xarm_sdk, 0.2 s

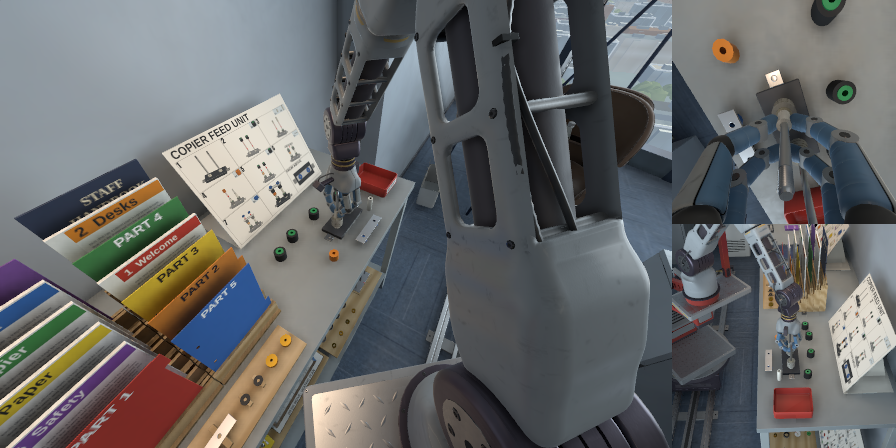R 821 76 75, 1 0 -100, 84 54 1, 9, tips 18 -12 145, 18 13 146, -18 5 143, -18 -5 142. Head -9 47. Camera 307 177 574, 67 -11 -73, -16 -99 0
arm.set_servo_cartesian([821.0, 75.8, 74.7, 179.6, 0.2, 122.6])
arm.set_gripper_position(58)
arm.move_thumb(18.1, -11.8, 145.3)
arm.move_index(18.4, 12.7, 145.6)
arm.move_middle(-18.4, 5.0, 142.6)
arm.move_ring(-18.4, -5.1, 142.4)
head.move(-9.3, 47.2)

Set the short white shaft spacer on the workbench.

arm.set_servo_cartesian([821.0, 75.8, 95.7, 179.6, 0.2, 122.6])
arm.set_gripper_position(0)
arm.move_thumb(18.1, 4.2, 138.3)
arm.move_index(18.4, -11.3, 133.6)
arm.move_middle(-18.4, -11.0, 134.6)
arm.move_ring(-18.4, 10.9, 134.4)
head.move(-9.4, 47.2)
